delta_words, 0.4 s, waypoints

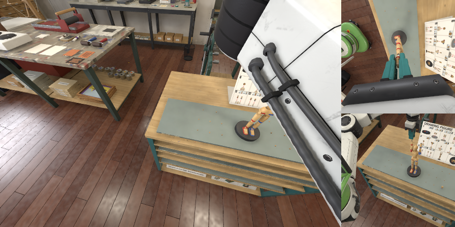R 384 180 326, 0 100 0, 26 0 97, 12. Base. Camera 1421, 0 79 62, 100 0 0

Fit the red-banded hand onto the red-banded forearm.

R right 2 down 1 tipaway 0 close 12 B500500500
